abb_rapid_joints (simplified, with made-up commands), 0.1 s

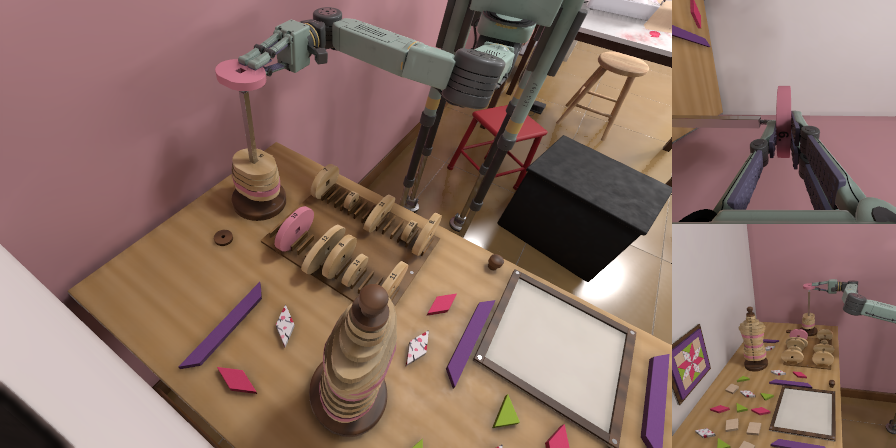R joints -3 104 88 111 -16 -98 -3, 739 -413 340, 98 -17 -2, 2 0 100, 15. Torso joints 594. Base. Camera 1310 16 695, -61 -24 -76, -43 90 6
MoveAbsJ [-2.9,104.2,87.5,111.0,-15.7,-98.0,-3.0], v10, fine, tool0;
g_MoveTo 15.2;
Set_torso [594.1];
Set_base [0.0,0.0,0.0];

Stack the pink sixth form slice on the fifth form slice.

MoveAbsJ [-2.9,104.1,87.7,111.1,-15.6,-98.1,-3.1], v10, fine, tool0;
g_MoveTo 7.5;
Set_base [0.2,0.0,0.0];
